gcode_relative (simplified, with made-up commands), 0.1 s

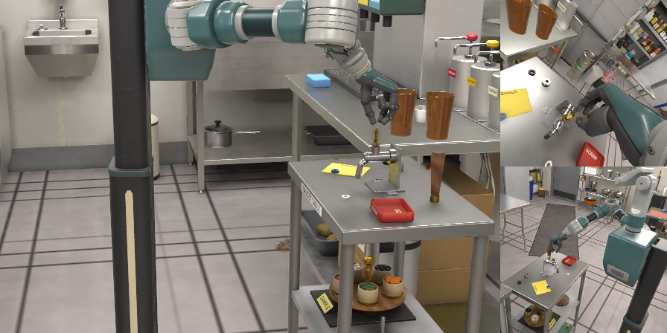R 506 -25 183, 4 1 -100, 96 26 4, 9, tips 15 36 124, 25 60 126, 6 61 125, -10 40 65, -21 39 59. Base. Camera 115 -1923 652, 4 95 -30, 100 -4 1

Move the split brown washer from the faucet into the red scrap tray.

G91 G1 X-0.1 Y1.9 Z-8.1 A0.0 B0.0 C1.4 S30.3
M100 (index) -1.1 -0.7 -0.5
